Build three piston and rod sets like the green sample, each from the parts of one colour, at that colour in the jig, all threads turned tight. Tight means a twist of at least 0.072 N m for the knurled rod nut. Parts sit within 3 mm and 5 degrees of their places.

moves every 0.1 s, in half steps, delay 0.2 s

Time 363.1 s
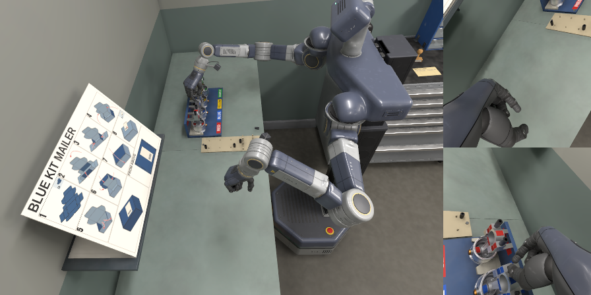C551 R448730522498600496429496429000t517539623i516558624m506544574r490541565l479540559e536701567 L500710375524597489587474457012t515473624i515435625m507457574r490460566l478461560e573687339

Rt488504500i511496500
Rt491506500i509494500
Rt496507500i503494500
Rt502508499i498493499
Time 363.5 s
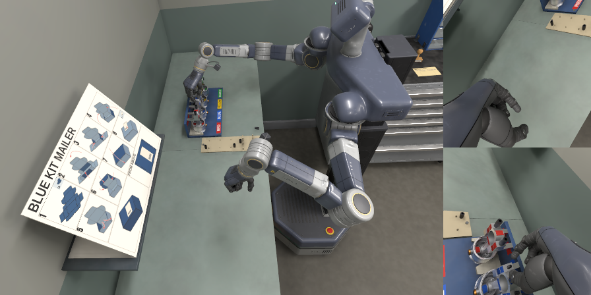C551 R447731522498600496429496429005t509533624i523563625m506544574r490541565l479540559e536701567 L500710375524597489587474457012t515473624i515435625m507457574r490460566l478461560e573687339

Rt506508499i496492498
Rt507505500i497495499
Rt505502500i498498500
Rt503500500i498500500
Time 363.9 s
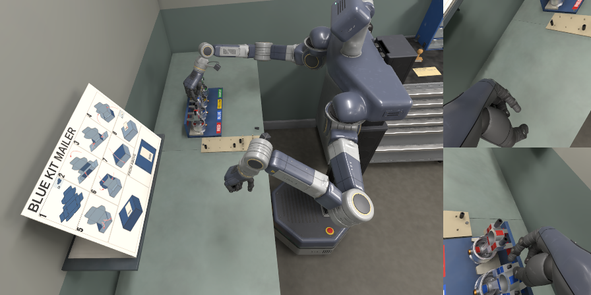C551 R447731522498600496429496429000t507542623i524554624m506544574r490541565l479540559e536701567 L500710375524597489587474457012t515473624i515435625m507457574r490460566l478461560e573687339

Rt503499499i498501499
Rt503499499i497501499
Rt504499499i497501500
Rt504500499i496500500
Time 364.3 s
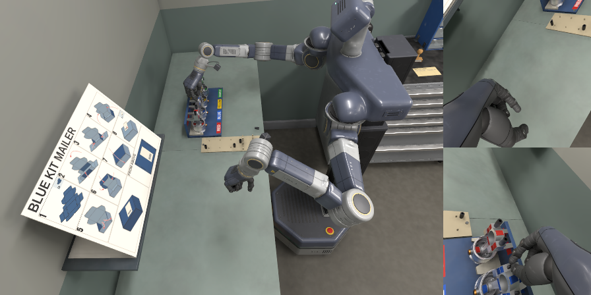C551 R447731522498600496429496429000t512544623i522553624m506544574r490541565l479540559e536701567 L500710375524597489587474457012t515473624i515435625m507457574r490460566l478461560e573687339

Rt505501499
hold
Rt502494501i498506501
Rt501491501i498509501
Rt501491501i499510501
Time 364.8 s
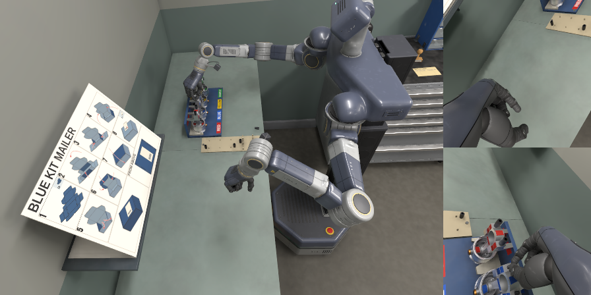C551 R447731522498600496429496429000t516542622i517554623m506544574r490541565l479540559e536701567 L500710375524597489587474457012t515473624i515435625m507457574r490460566l478461560e573687339

Rt497494501i501506501
Rt493498500i506502500
Rt488502500i510497500
Rt488505500i510495500
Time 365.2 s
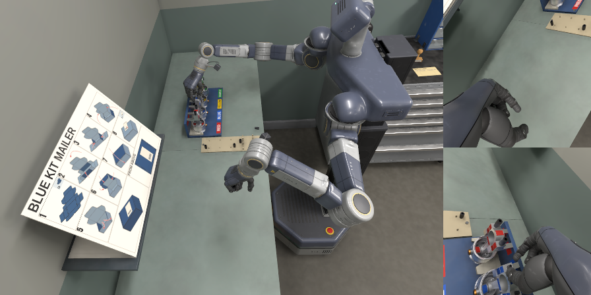C551 R447731522498600496429496429006t517533623i516564625m507544574r490541565l479540559e536701567 L500710375524597489587474457012t515473624i515435625m507457574r490460566l478461560e573687339

Rt494507500i506494500
Rt501508500i500493500
Rt506508499i496492498
Rt506507499i495493498
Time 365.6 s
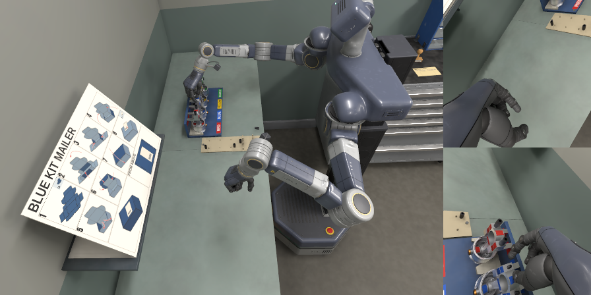C551 R447731522498600496429496429001t504536624i527560625m506544574r490541565l479540559e536701567 L500710375524597489587474457012t515473624i515435625m507457574r490460566l478461560e573687339

Rt505503500i497497499
Rt504501500
Rt503499500i498501500
Rt504499499
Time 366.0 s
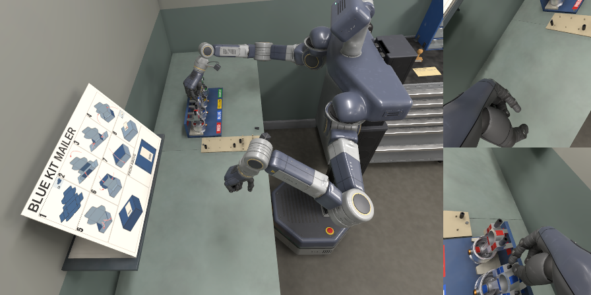C551 R447731522498600496429496429000t510544623i522552623m506544574r490541565l479540559e536701567 L500710375524597489587474457012t515473624i515435625m507457574r490460566l478461560e573687339

Rt504499499i497501500
Rt505500499i497501500
Ri496500500
Rt504501500
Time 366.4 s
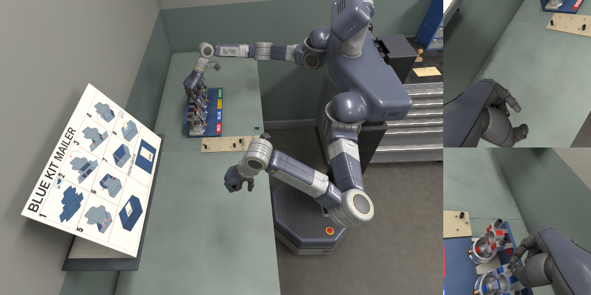C551 R447731522498600496429496429000t513543623i520553623m506544574r490541565l479540559e536701567 L500710375524597489587474457012t515473624i515435625m507457574r490460566l478461560e573687339

Rt504501500
Rt502492501i499508501
Rt501490501i498510501
Rt499491501i499509501
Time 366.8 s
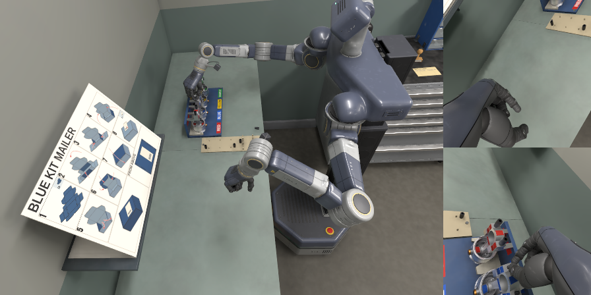C551 R447731522498600496429496429000t517542623i516555624m506544574r490541565l479540559e536701567 L500710375524597489587474457012t515473624i515435625m507457574r490460566l478461560e573687339

Rt494496500i504504500
Rt490501500i509499500
Rt488504500i511496500
Rt492506500i508495500
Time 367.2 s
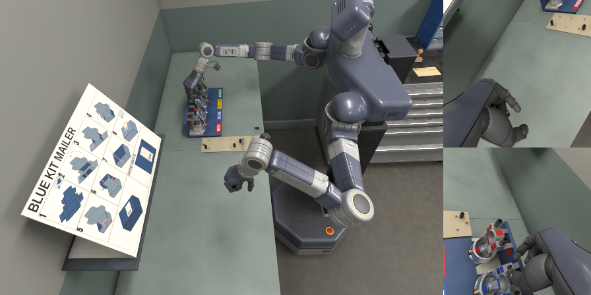C551 R447731522498600496429496429006t514532624i518564625m507544574r490541565l479540559e536701567 L500710375524597489587474457012t515473624i515435625m507457574r490460566l478461560e573687339

Rt498507500i502494500
Rt504508499i498493499
Rt506508499i495492498
Rt506504500i496495499
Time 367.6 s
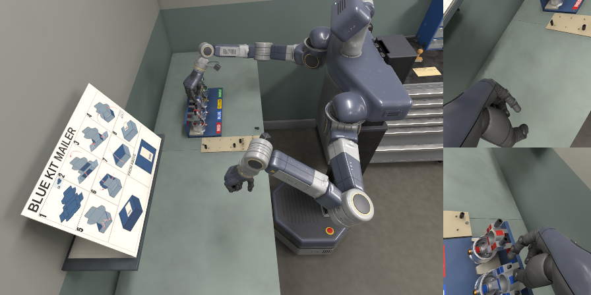C551 R447731522498600496429496429000t505539624i527558625m506544574r490541565l479540559e536701567 L500710375524597489587474457012t515473624i515435625m507457574r490460566l478461560e573687339

Rt504501500
Rt503499500i499501500
Rt503499499i498501499
Rt504500499i497501499
Rt504500499i496501500
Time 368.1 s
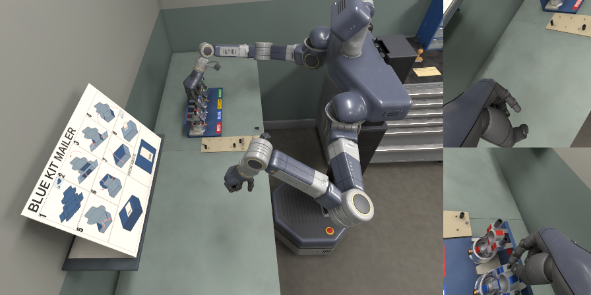C551 R447731522498600496429496429000t511544623i522552624m506544574r490541565l479540559e536701567 L500710375524597489587474457012t515473624i515435625m507457574r490460566l478461560e573687339

Rt505500499
Ri497500500
Rt504501500
Rt501494501i498506501
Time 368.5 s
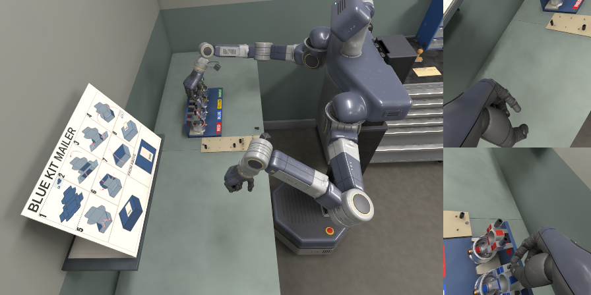C551 R447731522498600496429496429000t513543622i518554623m506544574r490541565l479540559e536701567 L500710375524597489587474457012t515473624i515435625m507457574r490460566l478461560e573687339

Rt501491501i498509501
Rt501491501i499509501
Rt497494501i502506501
Rt491499500i507501500
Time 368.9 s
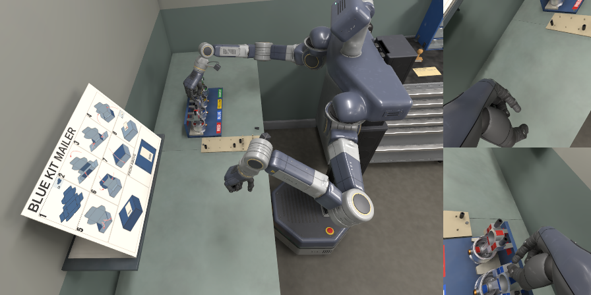C551 R447731522498600496429496429000t517538623i516559624m507544574r490541565l479540559e536701567 L500710375524597489587474457012t515473624i515435625m507457574r490460566l478461560e573687339

Rt488503500i511497500
Rt489505500i510495500
Rt495506500i504494500
Rt502508499i499493499
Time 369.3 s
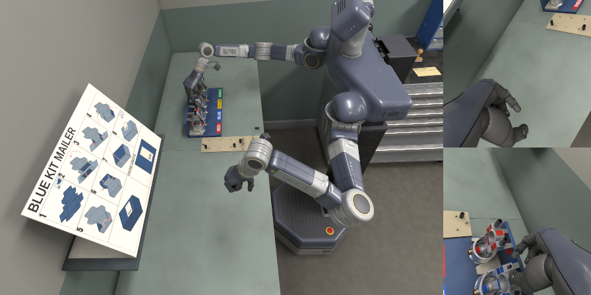C551 R447731522498600496429496429005t509533624i522563625m506544574r490541565l479540559e536701567 L500710375524597489587474457012t515473624i515435625m507457574r490460566l478461560e573687339

Rt506509499i495492498
Rt507506500
hold
Rt504500500i499500500
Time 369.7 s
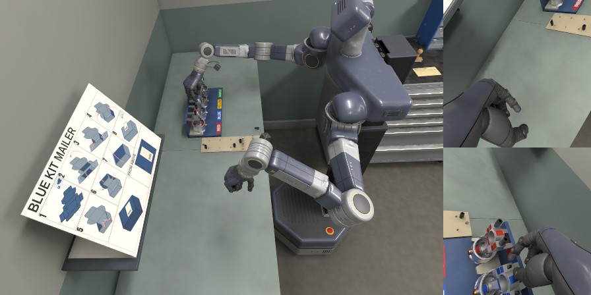C551 R447731522498600496429496429000t507542623i525555624m506544574r490541565l479540559e536701567 L500710375524597489587474457012t515473624i515435625m507457574r490460566l478461560e573687339

Ri498501500
Rt503499499i497501500
Rt504499499i497501500
Rt505500499i497500500
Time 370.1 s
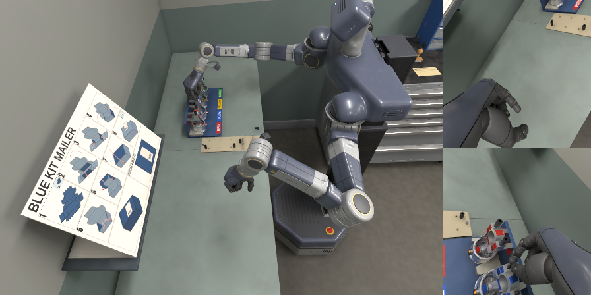C551 R447731522498600496429496429000t512544623i522553623m506544574r490541565l479540559e536701567 L500710375524597489587474457012t515473624i515435625m507457574r490460566l478461560e573687339

Rt505500499i497500500
Rt505501499
Rt502494501i498506501
Rt501492501i498508501
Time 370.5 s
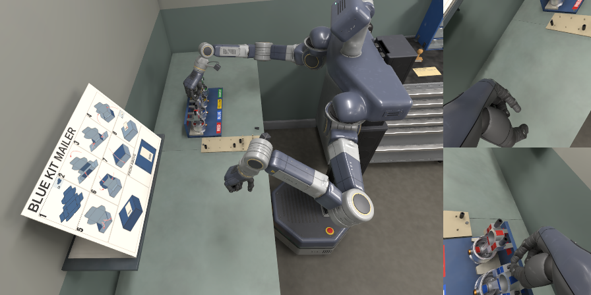C551 R447731522498600496429496429000t515542623i518554624m506544574r490541565l479540559e536701567 L500710375524597489587474457012t515473624i515435625m507457574r490460566l478461560e573687339

Rt500491501i498510501
R503500500t498494501i500506501
Rt493497500i505503500
Rt489502500i510498500
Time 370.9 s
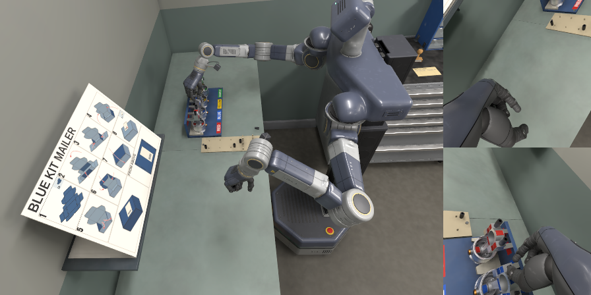C551 R447731522498600496429496429003t517535623i515561625m507544574r490541565l479540559e536701567 L500710375524597489587474457012t515473624i515435625m507457574r490460566l478461560e573687339

Rt488505500i511495500
Rt493506500i507494500
Rt500507500i501493500
Rt505508499i496492498
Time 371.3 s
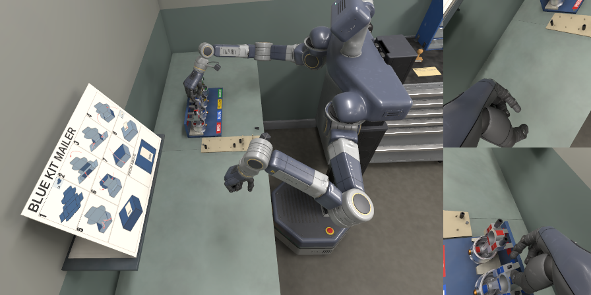C551 R448731522498600496429496429004t506534624i525562625m506544574r490541565l479540559e536701567 L500710375524597489587474457012t515473624i515435625m507457574r490460566l478461560e573687339

Rt506508499i495492498
Rt506504500i497496499
Rt504501500i498500500
Rt503499500
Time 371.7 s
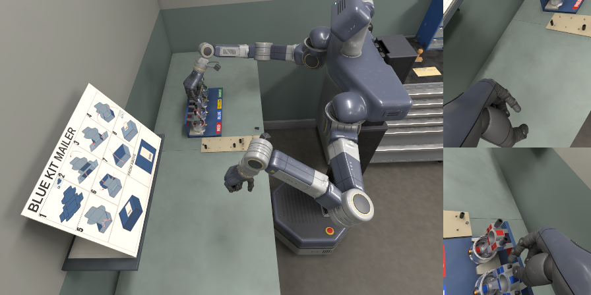C551 R448731522498600496429496429000t508543623i524553624m506544574r490541565l479540559e536701567 L500710375524597489587474457012t515473624i515435625m507457574r490460566l478461560e573687339

Rt503499499i498501499
Rt504499499i497501499
Rt505499499i497501500
Ri496500500
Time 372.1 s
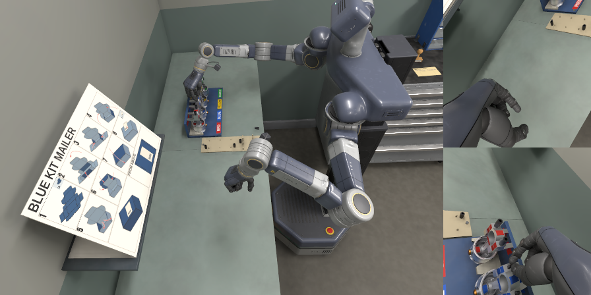C551 R448731522498600496429496429000t512544623i521553623m506544574r490541565l479540559e536701567 L500710375524597489587474457012t515473624i515435625m507457574r490460566l478461560e573687339

Rt505501499
hold
Rt502493502i499507502
Rt501490502i499510502
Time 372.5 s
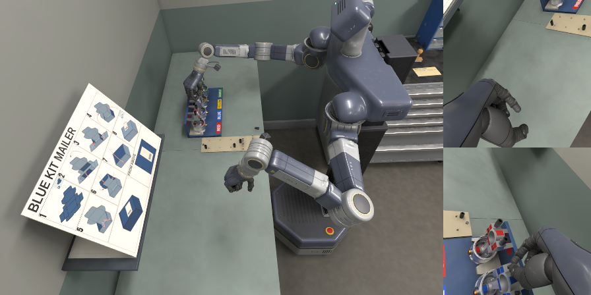C551 R448731522498600496429496429000t516542622i517554623m506544574r490541565l479540559e536701567 L500710375524597489587474457012t515473624i515435625m507457574r490460566l478461560e573687339

Rt500491501
Rt495495500i503505500
Rt491500500i508500500
Rt488504500i511497500
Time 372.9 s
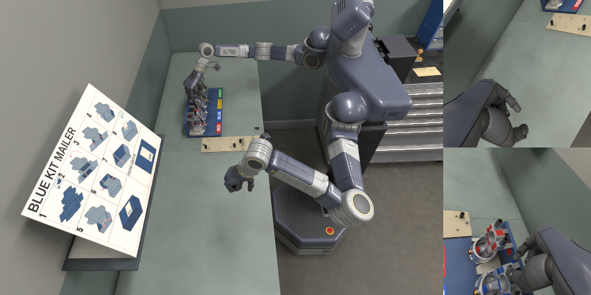C551 R448731522498600496429496429006t517533624i516563625m506544574r490541565l479540559e536701567 L500710375524597489587474457012t515473624i515435625m507457574r490460566l478461560e573687339

Rt490506500i508495500
Rt496507499i503494499
Rt503508500i498493499
Rt506508499i496492498
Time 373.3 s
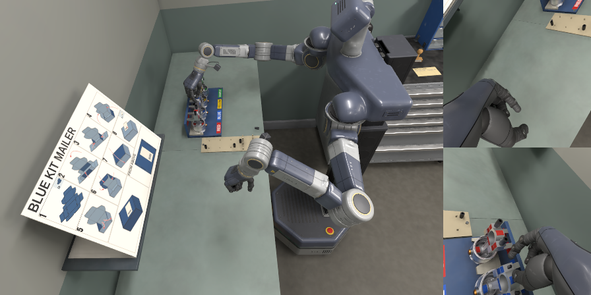C551 R448731522498600496429496429001t504536624i527560625m506544574r490541565l479540559e536701567 L500710375524597489587474457012t515473624i515435625m507457574r490460566l478461560e573687339

Rt506505500i496495499
Rt505502500
Rt503500500i498500500
Rt503499499i498501500
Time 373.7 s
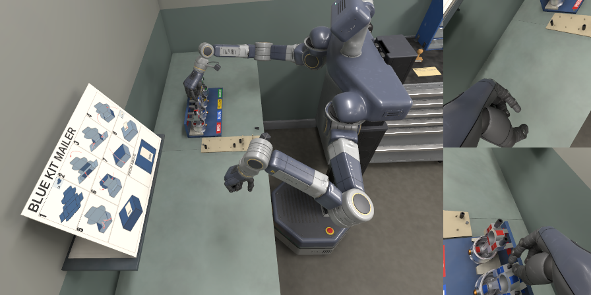C551 R448731522498600496429496429000t510544623i523552623m506544574r490541565l479540559e536701567 L500710375524597489587474457012t515473624i515435625m507457574r490460566l478461560e573687339

Rt503499499i497501500
Rt504499499i497501500
Rt505500499i497500499
Rt505501499i497500499
Ri498499500
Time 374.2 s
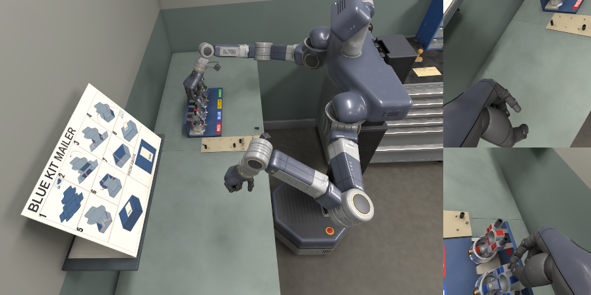C551 R448731522498600496429496429000t513543623i519554624m506544574r490541565l479540559e536701567 L500710375524597489587474457012t515473624i515435625m507457574r490460566l478461560e573687339

Rt502494502i498506502
Rt501491502i498509502
Rt501490501i499509501
Rt497494500i501506500
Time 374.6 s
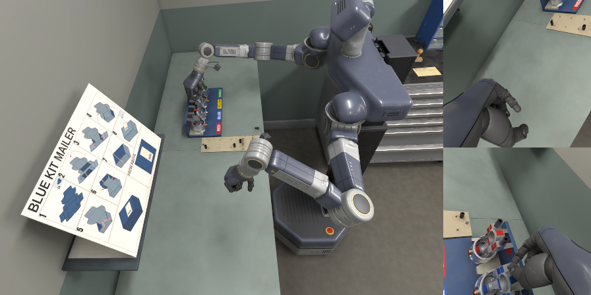C551 R448731522498600496429496429000t517541622i516555624m506544574r490541565l479540559e536701567 L500710375524597489587474457012t515473624i515435625m507457574r490460566l478461560e573687339

Rt492498500i506502500
Rt488503500i510498500
Rt489505500i511495500
Rt495507500i506494500
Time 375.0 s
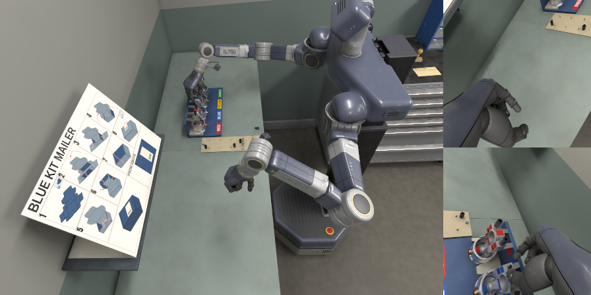C551 R448731522498600496429496429007t514532624i517564625m507544574r490541565l479540559e536701567 L500710375524597489587474457012t515473624i515435625m507457574r490460566l478461560e573687339

Rt501507499i500493499
Rt506508499i496492498
Rt506507499i495492498
Rt505503500i497497499
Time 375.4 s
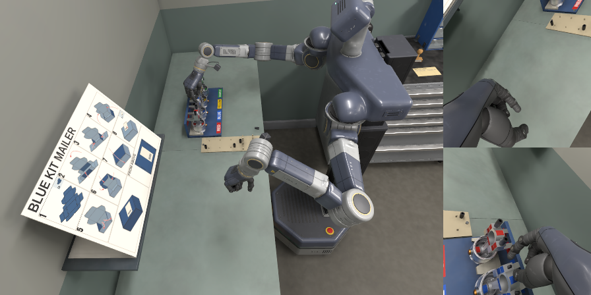C551 R448731522498600496429496429000t504537624i527559625m506544574r490541565l479540559e536701567 L500710375524597489587474457012t515473624i515435625m507457574r490460566l478461560e573687339

Rt503501500i498500500
Rt503499500
Rt504499499i498501500
Rt504499499i497501500
